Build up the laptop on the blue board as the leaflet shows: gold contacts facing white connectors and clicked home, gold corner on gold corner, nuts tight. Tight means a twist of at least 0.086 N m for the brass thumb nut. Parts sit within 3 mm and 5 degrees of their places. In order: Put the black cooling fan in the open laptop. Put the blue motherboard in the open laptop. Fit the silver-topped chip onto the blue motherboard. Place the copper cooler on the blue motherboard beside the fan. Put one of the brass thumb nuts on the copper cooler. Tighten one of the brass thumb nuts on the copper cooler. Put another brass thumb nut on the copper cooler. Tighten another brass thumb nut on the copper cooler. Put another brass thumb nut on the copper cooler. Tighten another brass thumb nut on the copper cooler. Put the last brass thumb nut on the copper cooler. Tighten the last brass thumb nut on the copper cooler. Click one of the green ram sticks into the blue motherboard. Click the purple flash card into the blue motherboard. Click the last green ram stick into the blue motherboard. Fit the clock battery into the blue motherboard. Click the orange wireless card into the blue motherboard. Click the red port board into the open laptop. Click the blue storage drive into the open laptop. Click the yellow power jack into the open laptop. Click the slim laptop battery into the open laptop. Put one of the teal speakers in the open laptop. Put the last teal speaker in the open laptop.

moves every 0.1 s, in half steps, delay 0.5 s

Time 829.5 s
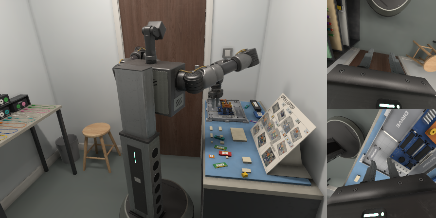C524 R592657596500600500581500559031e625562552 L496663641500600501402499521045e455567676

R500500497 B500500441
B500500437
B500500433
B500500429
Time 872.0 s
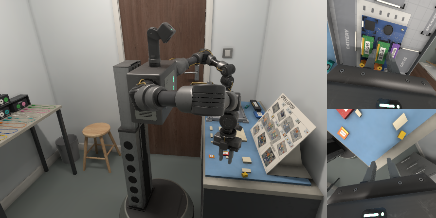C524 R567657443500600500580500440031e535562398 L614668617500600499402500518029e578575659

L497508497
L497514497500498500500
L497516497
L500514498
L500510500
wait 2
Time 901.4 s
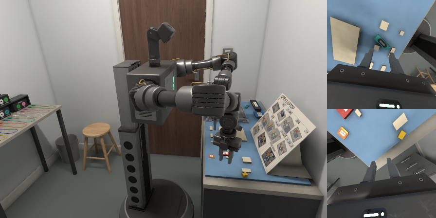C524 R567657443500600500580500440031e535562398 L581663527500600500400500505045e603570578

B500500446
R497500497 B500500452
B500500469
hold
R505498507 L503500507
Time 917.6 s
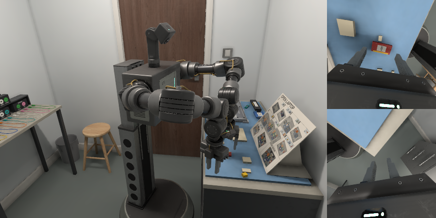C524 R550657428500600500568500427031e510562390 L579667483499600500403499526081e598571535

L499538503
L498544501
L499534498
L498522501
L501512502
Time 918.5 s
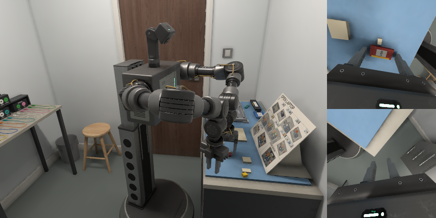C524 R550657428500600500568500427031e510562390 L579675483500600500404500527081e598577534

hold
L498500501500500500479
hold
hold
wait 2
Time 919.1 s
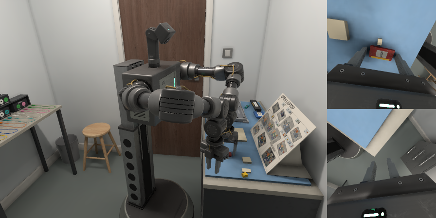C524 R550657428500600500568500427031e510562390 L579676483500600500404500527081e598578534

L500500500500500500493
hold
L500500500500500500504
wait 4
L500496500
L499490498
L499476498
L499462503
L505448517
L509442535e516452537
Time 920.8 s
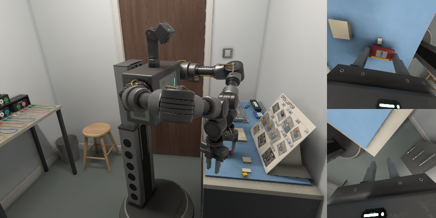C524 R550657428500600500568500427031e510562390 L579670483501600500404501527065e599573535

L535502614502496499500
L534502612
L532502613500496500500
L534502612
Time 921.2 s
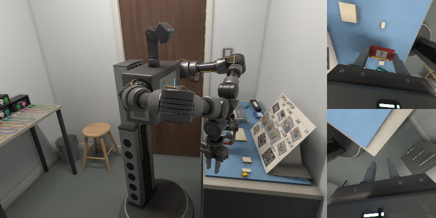C524 R550657428500600500568500427031e510562390 L582663494501600499403501526065e604567546

L534502612501496502500e508498617
L534502612e500496618
L534500612
L534500612502498499500
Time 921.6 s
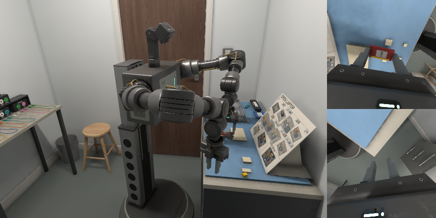C524 R550657428500600500568500427031e510562390 L590663519501600499403501524065e612566573

L536500611502496499500
L533502610
L533502610500496500500e462508617
L532502608e455508612
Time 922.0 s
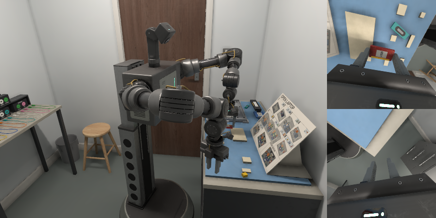C524 R550657428500600500568500427031e510562390 L597663541500600499402500522065e612566597

L530504598e455510596
L523508582502498499500
L516512552
L511518530
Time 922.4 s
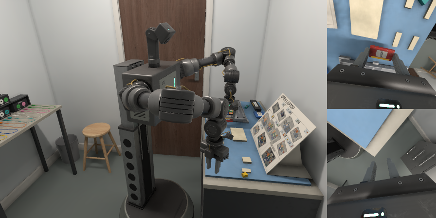C524 R550657428500600500568500427031e510562390 L603663561500600500402500520065e609568616

L506518513
L502512504
L499506498
L499502498
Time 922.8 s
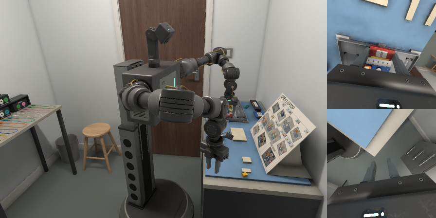C524 R550657429500600500568500427031e510562390 L610664582500600500402500518065e599571637

hold
hold
hold
L500512500500498500500
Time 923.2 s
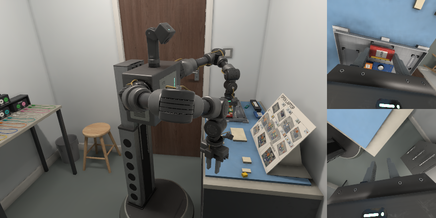C524 R550657428500600500568500427031e510562390 L611667585500600500402500518065e599573638

L500522500
L500524500
L502518499
hold
L500506500
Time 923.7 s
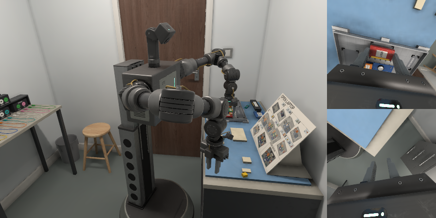C524 R550657428500600500568500427031e510562390 L611668584500600500402500517065e599573638

hold
hold
hold
hold
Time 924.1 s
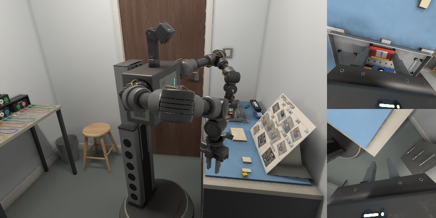C524 R550657428500600500568500427031e510562390 L611672584500600500401500517065e600575637

hold
L500510500
L500518500
L500526500
L500530500
L500530500
hold
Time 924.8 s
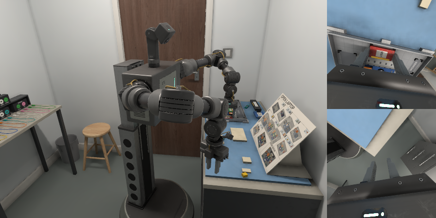C524 R550657428500600500568500427031e510562390 L611672584501600500401501517065e600575637

L500520500e500518504
L500512500e498516510
L500504500
L500498500
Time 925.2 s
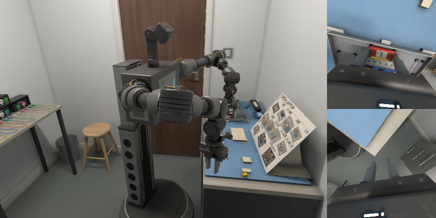C524 R549657428501600500568500427031e510562390 L611673584501600501401501517065e600576637

hold
hold
hold
hold
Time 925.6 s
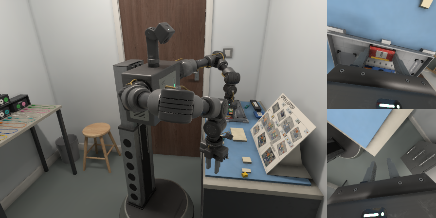C524 R550657428500600500568500427031e510562390 L611673584501600500401501517065e600577637

hold
L500496500498500501510
L500496500498500501508
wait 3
L499498498502500499500
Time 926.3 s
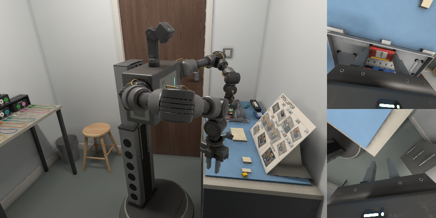C524 R550657428500600500568500427031e510562390 L611673584501600500401501517065e600577637

L499488498
L499472498
L508462503500506500500
L522460510502518499500
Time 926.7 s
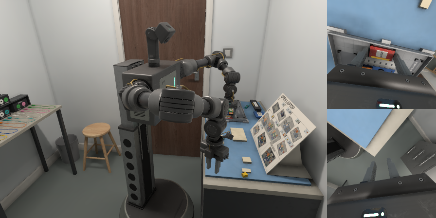C524 R550657428500600500568500427031e510562390 L611672584501600500401501517073e599577638

L542468516504532498500
L564480522506546499500
L582492527508558499500
L597498532509568496500e510490483
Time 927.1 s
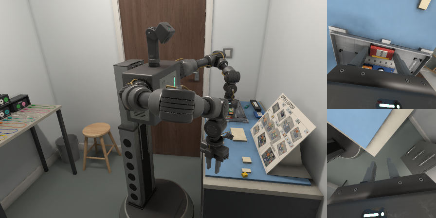C524 R550657428500600500568500427031e510562390 L611669584501600500401501517073e599575638

L603502536508574494500e511492480
L607502536508576492500e511492480
L609502535507576490500e510498483
L609502533506576489500e510500483
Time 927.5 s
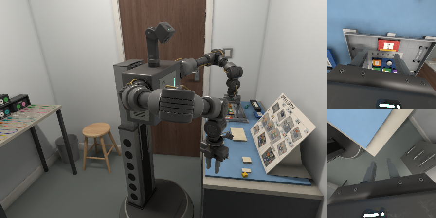C524 R550657428500600500568500427031e510562390 L618663587502600502407501536073e599573638

L604504533504574489500e509508485
L603502531504574489500e511514484
L594502529502566490500
L580502524502556490500
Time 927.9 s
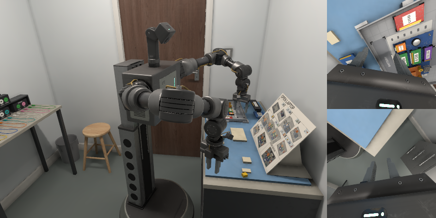C524 R550657428500600500568500427031e510562390 L641663594507600506439500580073e601571634

L563504518500544491500e508516488
L544502511499534494500e508516488
L530502509500522496500e504512494
L517502504501512497500
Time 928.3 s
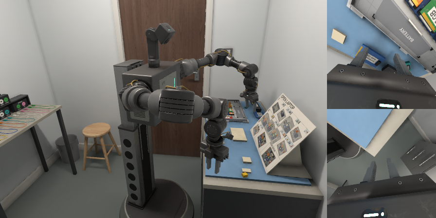C524 R550657428500600500568500427031e510562390 L661664600516599502485500599073e604573630

L507504501
hold
hold
hold
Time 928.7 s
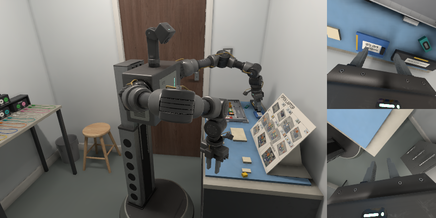C524 R550657428500600500568500427031e510562390 L672664603520598497512500599073e605575628

hold
hold
L500508500498500501460
L501516502498500501460
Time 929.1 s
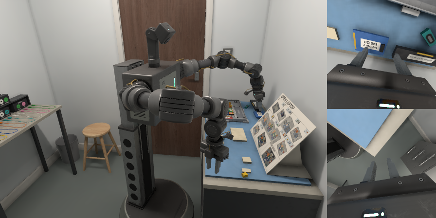C524 R550657428500600500568500427031e510562390 L675665604520598497517500599073e606576626

L501522502500502500460
L501522502500502500470
L500522500
L500520500
L500514500
L500506500
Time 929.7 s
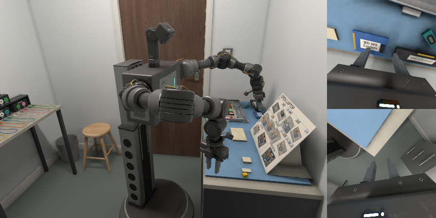C524 R550657428500600500568500427031e510562390 L675667604520598496517501599049e606578626

L500502500
hold
hold
hold
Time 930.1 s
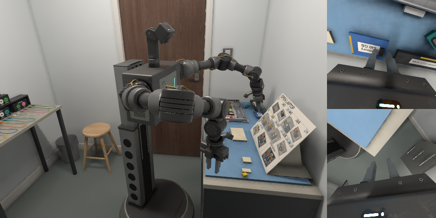C524 R550657428500600500568500427031e510562390 L675671604520598496518501598027e606580625

hold
L500500500499500498481
hold
hold
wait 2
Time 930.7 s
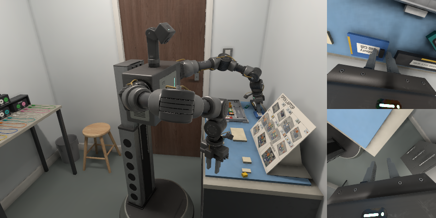C524 R550657428500600500568500427031e510562390 L675672604520598496518501598027e606580625

hold
hold
L500500500500500500490
hold
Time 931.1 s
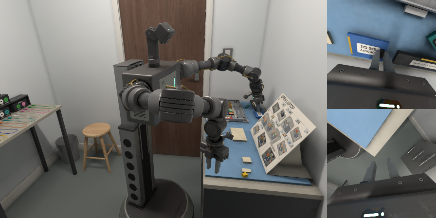C524 R550657428500600500568500427031e510562390 L675672604521598496518501598011e606580626

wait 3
L499496498
L499490498
L499476498
L497464499
L487448495500504500500
L472442486500506500500
L448450471500514500500
L425466459500518500500
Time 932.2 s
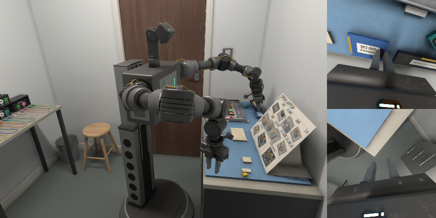C524 R550657428500600500568500427031e510562390 L675670604521598496518501598011e606579626

L409484453500524500500
L405494448498524501500e474492540
L410500450499524503500e483494525
L419500455499520503500e487496519
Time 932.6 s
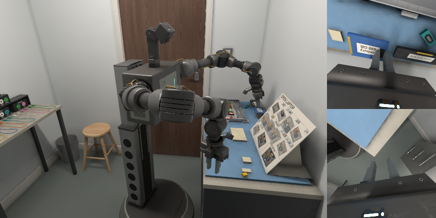C524 R550657428500600500568500427031e510562390 L670660601521598495523500597011e603573631

L438500464499516503500e489498516
L454500474498512501500
L472502486
L486500493500504500500
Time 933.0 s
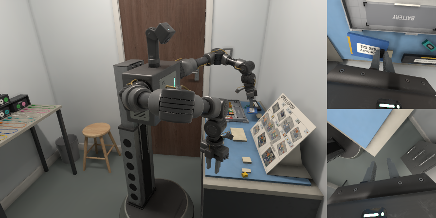C524 R550657428500600500568500427031e510562390 L652658592520598492538500593011e598572639

L494500496
hold
hold
hold
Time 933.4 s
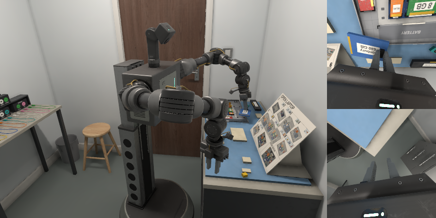C524 R550657428500600500568500427031e510562390 L642658586519598489546501589011e596572641

B500500501
B500500508
B500500522
R501500502 L499500503 B500500540
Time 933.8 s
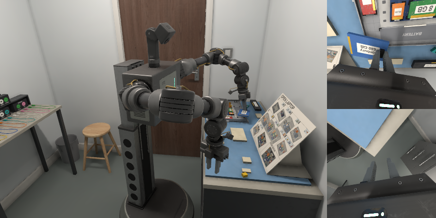C524 R550657428500600500568500427031e510562390 L641658586519598490546501589011e596572641

L500500506 B500500554
R502498506 L498500507 B500500565
L499498504498498501500 B500500571
L498498501 B500500574
R500500500 B500500572
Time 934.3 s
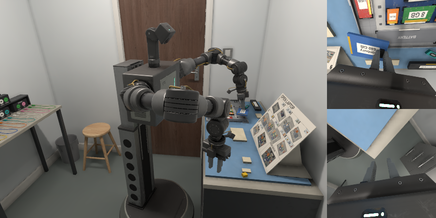C524 R556657432500600500572500431031e518562392 L638658594519598491541500591011e590571648

B500500567
B500500557
R498500498 B500500543
R498500496 L500498496 B500500527
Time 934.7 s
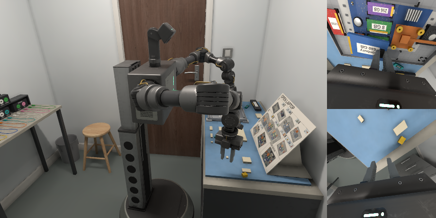C524 R574657451500600500584500446031e545562403 L623658626521598494522501598011e566572668

R498500494
R498500494 L502498494502502500500
L502498496
hold
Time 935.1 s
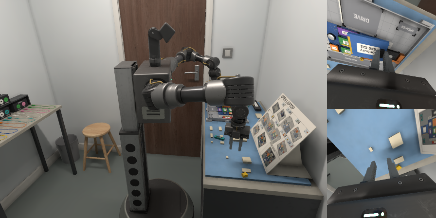C524 R587657469500600500592500461031e567562417 L606658650521598497506501600011e542572682

hold
L498500500
L490500488500504500500
L481502474500508500500
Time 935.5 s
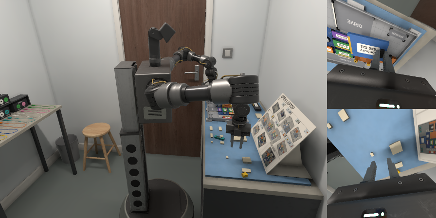C524 R588657470500600500593500463031e569562418 L604658651521598499504501600011e540572683

L469504455500512500500
L461508447498514500500
L461514447498514500500
L469518457498512500500
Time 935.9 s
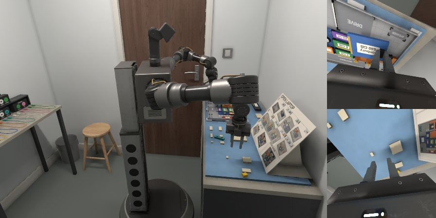C524 R588657470500600500593500463031e569562418 L604658651521598498505500600011e540572682

L481524474
L492528490
L498524498
L500514502
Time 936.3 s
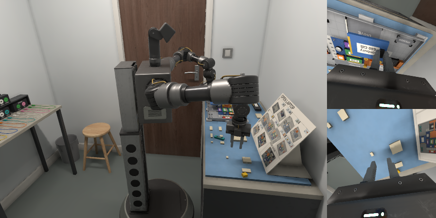C524 R588657470500600500593500463031e569562418 L597660641521598496514501599011e540572683

L500506500
hold
hold
hold
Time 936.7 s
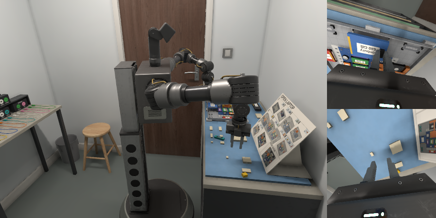C524 R588657470500600500593500463031e569562418 L595665638521598495517501599011e541575682

hold
L500510500500502500500
L500520498
L500522498
L500516500
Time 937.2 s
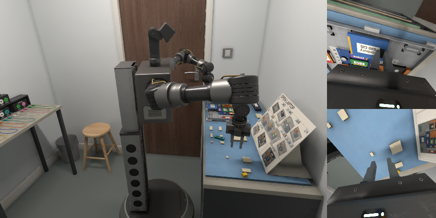C524 R588657470500600500593500463031e569562418 L595666638521598495517501599011e541575682

L500508500
L500504500
L500502500
hold
hold
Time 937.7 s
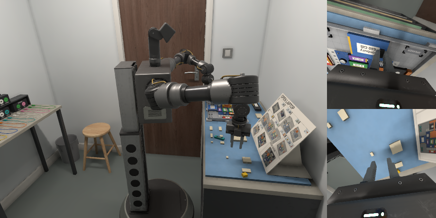C524 R588657470500600500593500463031e569562418 L595669638521598495518501598011e542577682

hold
hold
L500502500500500500510
L500502500500500500508
hold
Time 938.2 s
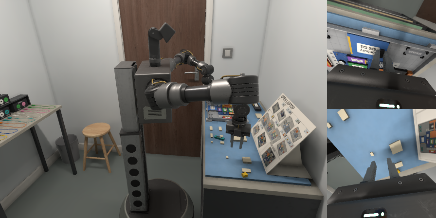C524 R588657470500600500593500463031e569562418 L595670638521598495518501598011e542577682

hold
L498494498500500502500
L498486494502500504500
L498482484502500510500e528476481
L497490468504500518500e553474461
L493498460505500524500
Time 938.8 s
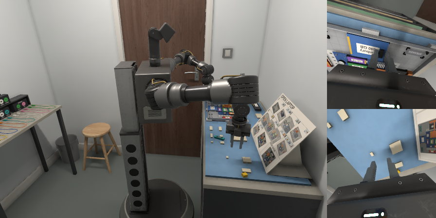C524 R588657470500600500593500463031e569562418 L595670638521598495518501598019e542578682

L491504448503500526500
L489504442499502522500
R496502488 L490510442
R494502486 L490514440490504508506
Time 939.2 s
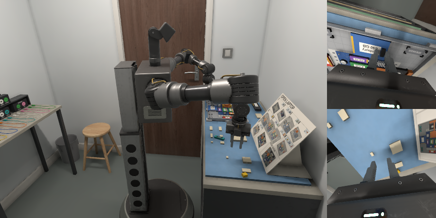C524 R588656470500600500593500463031e569562418 L594668636515599498517500599020e547574679

L495512450
L497518460
L499524464
L499528464
